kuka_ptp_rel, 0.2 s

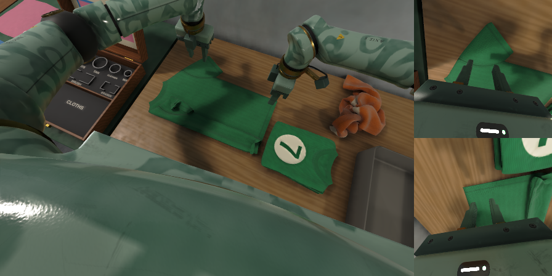R joints 90 18 -103 81 -121 87 -47, 514 -76 80, 0 0 -100, -100 6 0, 29. L joints 72 32 -70 75 94 -100 67, 591 225 89, 13 -1 -99, -5 -100 0, 44. Torso joints 324. Base. Head 20 69. Camera 124 19 554, 34 12 -93, 34 -94 0

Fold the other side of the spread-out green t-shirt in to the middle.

R: PTP_REL {A1 -0.81, A2 -0.41, A3 -0.16, A4 -1.77, A5 0.10, A6 -0.80, A7 -0.88}
L: PTP_REL {A1 -0.51, A2 -1.56, A3 0.15, A4 -2.68, A5 -2.62, A6 2.34, A7 -1.98}
